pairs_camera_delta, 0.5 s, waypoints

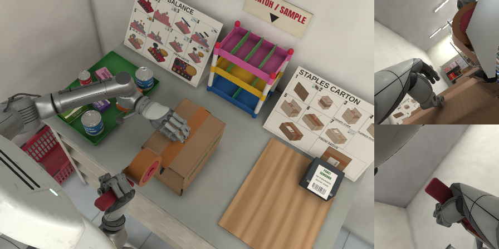R -220 123 868, -39 -92 -9, 80 -29 -52, 0, tips 22 62 112, 21 39 76, 6 37 75, -10 33 71. L -33 47 1105, 61 72 34, -56 8 83, 43, tips 14 -25 133, 25 -83 135, 6 -84 135, -11 -84 131. Base. Camera 2024, 6 -50 -86

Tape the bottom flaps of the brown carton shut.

R: position x=+0 y=+5 z=+4 rotation rx=+1.2 ry=+0.8 rz=-0.7 thumb thumb_x=+1 thumb_y=+4 thumb_z=-3 index index_x=+2 index_y=+12 index_z=-18 middle middle_x=+2 middle_y=+11 middle_z=-8 ring ring_x=+2 ring_y=+11 ring_z=-16 | L: position x=-1 y=+3 z=+1 rotation rx=-0.1 ry=-0.1 rz=+0.1 grip=+17 thumb thumb_x=-3 thumb_y=+17 thumb_z=+1 middle middle_x=+0 middle_y=+0 middle_z=+0 ring ring_x=+0 ring_y=+0 ring_z=+0 | base forward=+0 left=+0 turn_left=+0.0
